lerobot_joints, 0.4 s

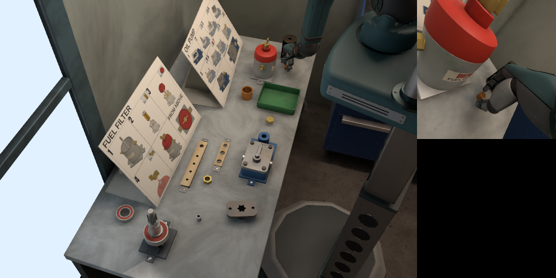R joints 45 100 73 -35 0, 447 -370 22, 6 -6 -100, 70 -71 9, 13, tips 15 26 124, 16 67 125, 7 43 75. Torso joints 982. Camera -69 938 1207, 37 -52 -77, -83 -56 -2
{"j1.pos": 45.3, "j2.pos": 100.2, "j3.pos": 73.4, "j4.pos": -35.4, "j5.pos": 0.0, "grip.pos": 14, "thumb_x.pos": 15.0, "thumb_y.pos": 26.5, "thumb_z.pos": 124.3, "index_x.pos": 15.6, "index_y.pos": 66.6, "index_z.pos": 125.0, "middle_x.pos": 6.5, "middle_y.pos": 43.3, "middle_z.pos": 74.5, "t1.pos": 981.5}

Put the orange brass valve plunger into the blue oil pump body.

{"j1.pos": 45.3, "j2.pos": 100.2, "j3.pos": 73.3, "j4.pos": -35.5, "j5.pos": 0.0, "grip.pos": 6, "thumb_x.pos": 15.0, "thumb_y.pos": 32.5, "thumb_z.pos": 124.3, "index_x.pos": 15.4, "index_y.pos": 62.1, "index_z.pos": 125.1, "middle_x.pos": 6.5, "middle_y.pos": 43.3, "middle_z.pos": 74.6, "t1.pos": 981.5}
